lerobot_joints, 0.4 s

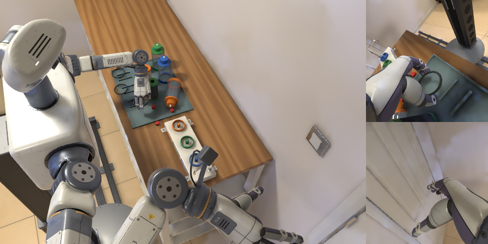R joints 56 109 -20 129 57 -81 131, 435 -504 666, 88 0 -48, 6 -99 12, 96, tips 15 -12 123, 21 106 124, 4 106 125, -13 107 122, -28 104 102. L joints 3 46 -9 87 82 -94 -105, 372 366 64, 0 0 -100, 32 95 0, 56, tips 15 -12 124, 24 -83 125, 7 -83 126, -10 -40 63, -21 -39 57. Torso joints 898. Base. Camera 183 -637 1269, 23 54 -81, 93 -37 1
{"right_j1.pos": 56.3, "right_j2.pos": 108.8, "right_j3.pos": -19.9, "right_j4.pos": 129.0, "right_j5.pos": 57.3, "right_j6.pos": -81.0, "right_j7.pos": 130.7, "right_grip.pos": 100, "right_thumb_x.pos": 14.9, "right_thumb_y.pos": -12.0, "right_thumb_z.pos": 123.1, "right_index_x.pos": 21.1, "right_index_y.pos": 105.6, "right_index_z.pos": 124.2, "right_middle_x.pos": 3.9, "right_middle_y.pos": 106.3, "right_middle_z.pos": 125.3, "right_ring_x.pos": -12.6, "right_ring_y.pos": 106.7, "right_ring_z.pos": 121.6, "right_little_x.pos": -28.1, "right_little_y.pos": 104.4, "right_little_z.pos": 102.2, "left_j1.pos": 3.3, "left_j2.pos": 46.5, "left_j3.pos": -9.3, "left_j4.pos": 87.1, "left_j5.pos": 82.3, "left_j6.pos": -94.4, "left_j7.pos": -104.9, "left_grip.pos": 58, "left_thumb_x.pos": 15.2, "left_thumb_y.pos": -11.8, "left_thumb_z.pos": 124.5, "left_index_x.pos": 23.7, "left_index_y.pos": -82.9, "left_index_z.pos": 125.4, "left_middle_x.pos": 6.5, "left_middle_y.pos": -83.0, "left_middle_z.pos": 125.5, "left_ring_x.pos": -9.6, "left_ring_y.pos": -40.3, "left_ring_z.pos": 62.9, "left_little_x.pos": -20.9, "left_little_y.pos": -39.1, "left_little_z.pos": 56.9, "t1.pos": 897.6, "forward.pos": 0.0, "left.pos": 0.0, "turn_left.pos": 0.0}

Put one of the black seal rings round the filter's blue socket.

{"right_j1.pos": 56.3, "right_j2.pos": 108.7, "right_j3.pos": -20.0, "right_j4.pos": 129.0, "right_j5.pos": 57.3, "right_j6.pos": -80.9, "right_j7.pos": 130.6, "right_grip.pos": 100, "right_thumb_x.pos": 14.9, "right_thumb_y.pos": -12.0, "right_thumb_z.pos": 123.1, "right_index_x.pos": 21.1, "right_index_y.pos": 105.6, "right_index_z.pos": 124.2, "right_middle_x.pos": 3.9, "right_middle_y.pos": 106.3, "right_middle_z.pos": 125.3, "right_ring_x.pos": -12.6, "right_ring_y.pos": 106.7, "right_ring_z.pos": 121.6, "right_little_x.pos": -28.1, "right_little_y.pos": 104.4, "right_little_z.pos": 102.2, "left_j1.pos": 10.8, "left_j2.pos": 39.0, "left_j3.pos": -16.3, "left_j4.pos": 93.1, "left_j5.pos": 77.7, "left_j6.pos": -94.4, "left_j7.pos": -92.1, "left_grip.pos": 57, "left_thumb_x.pos": 15.2, "left_thumb_y.pos": -11.9, "left_thumb_z.pos": 124.4, "left_index_x.pos": 23.7, "left_index_y.pos": -83.0, "left_index_z.pos": 125.4, "left_middle_x.pos": 6.8, "left_middle_y.pos": -82.5, "left_middle_z.pos": 125.5, "left_ring_x.pos": -9.7, "left_ring_y.pos": -40.8, "left_ring_z.pos": 64.2, "left_little_x.pos": -20.5, "left_little_y.pos": -39.1, "left_little_z.pos": 57.2, "t1.pos": 897.6, "forward.pos": 0.0, "left.pos": 0.0, "turn_left.pos": 0.0}
